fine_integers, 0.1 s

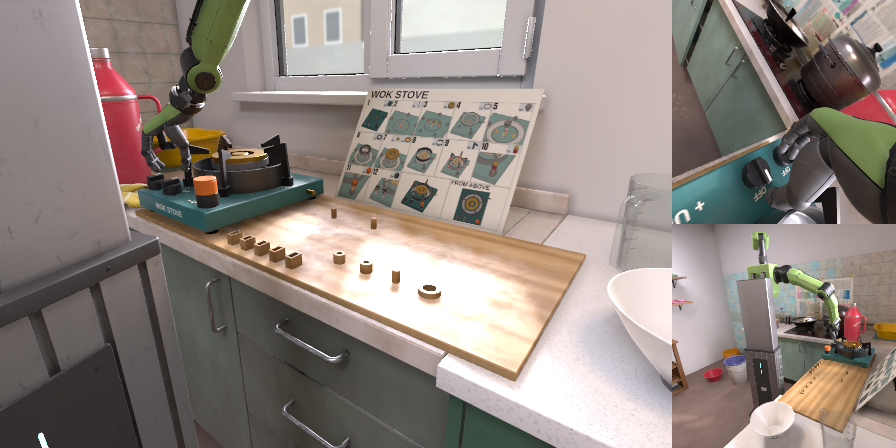R 237 -494 925, 9 -18 -98, 95 30 4, 46, tips 15 16 124, 24 77 125, 6 77 125, -10 40 66. Base. Camera -469 91 1097, 43 -83 -35, -89 -46 -2
23723,-49363,92466,17563,23786,-1307,4627,1453,1607,12410,2366,7732,12526,618,7735,12510,-1020,4036,6573,0,0,0

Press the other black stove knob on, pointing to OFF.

23733,-49690,93950,15574,24989,-1169,4617,1428,1565,12430,2372,7809,12511,598,7690,12452,-1022,4034,6586,6,0,5
